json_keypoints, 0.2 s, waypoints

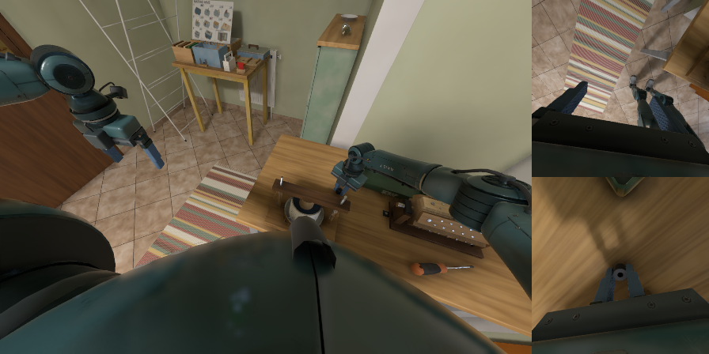R 560 -206 25, 0 0 -100, -64 -76 0, 21. L 349 394 302, 0 0 -100, 0 -100 0, 110. Base. Camera 104 14 629, 61 12 -79, 19 -98 0
{"right": {"points": [559.8, -205.6, 145.5, 573.0, -189.9, 25.5, 546.6, -221.2, 25.4]}, "left": {"points": [348.9, 394.4, 421.8, 349.0, 329.4, 301.8, 348.8, 459.4, 301.8]}, "base": [0.0, 0.0, 0.000]}

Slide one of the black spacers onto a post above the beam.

{"right": {"points": [553.2, -192.6, 180.5, 564.4, -178.3, 60.5, 542.0, -206.8, 60.5]}, "left": {"points": [348.6, 394.4, 422.0, 348.7, 329.3, 302.0, 348.6, 459.3, 302.0]}, "base": [0.1, -0.1, 0.000]}
